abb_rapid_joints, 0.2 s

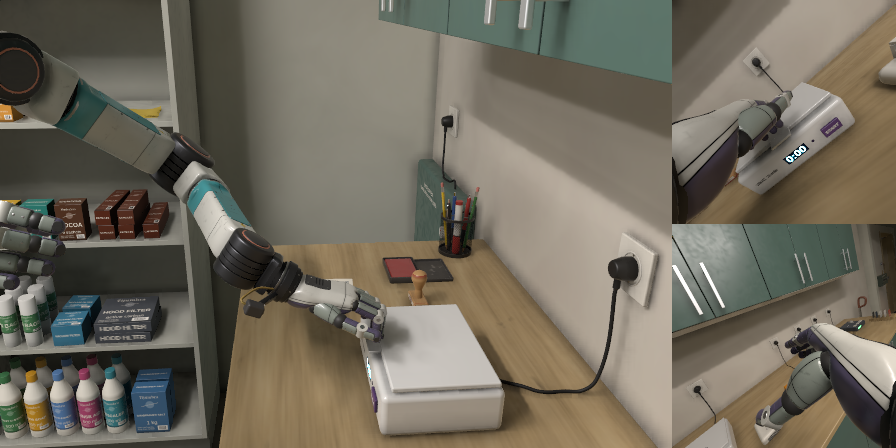R joints 22 15 -30 138 8 -67 82, 463 37 401, 39 83 -39, 91 -30 27, 93, tips 15 -10 122, 21 103 119, 4 105 123, -13 105 119, -28 101 98. L joints -1 56 -21 105 -7 -63 84, 473 463 80, 27 22 -94, -72 -60 -35, 0, tips 64 -96 80, 23 -88 109, 5 -93 116, -13 -87 111, -33 -76 96. Torso joints 575. Camera 971 -171 592, -60 72 -35, 76 64 0
T_ROB_R: MoveAbsJ [22.1,14.7,-30.4,138.1,8.0,-67.1,82.0], vmax, fine, tool0;
T_ROB_R: g_MoveTo 93.1;
T_ROB_R: Set_thumb [14.8,-9.7,122.0];
T_ROB_R: Set_index [21.3,103.4,119.1];
T_ROB_R: Set_middle [3.9,105.1,122.9];
T_ROB_R: Set_ring [-12.6,105.4,119.5];
T_ROB_R: Set_little [-28.4,101.5,98.4];
T_ROB_L: MoveAbsJ [-1.4,56.0,-20.6,105.2,-7.3,-63.3,84.2], vmax, fine, tool0;
T_ROB_L: g_MoveTo 0.0;
T_ROB_L: Set_thumb [63.8,-95.8,80.1];
T_ROB_L: Set_index [23.0,-88.4,109.3];
T_ROB_L: Set_middle [4.7,-92.6,116.2];
T_ROB_L: Set_ring [-13.3,-87.3,111.1];
T_ROB_L: Set_little [-33.2,-76.5,96.0];
Set_torso [574.6];

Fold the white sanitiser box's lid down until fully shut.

T_ROB_R: MoveAbsJ [22.2,14.7,-30.4,138.2,8.0,-67.2,82.0], vmax, fine, tool0;
T_ROB_L: MoveAbsJ [-3.1,60.5,-18.7,112.1,-3.4,-67.9,84.4], vmax, fine, tool0;
T_ROB_L: Set_thumb [63.9,-95.7,80.2];
T_ROB_L: Set_index [22.8,-88.8,109.1];
T_ROB_L: Set_middle [4.8,-93.1,115.5];
T_ROB_L: Set_ring [-13.3,-87.2,111.1];
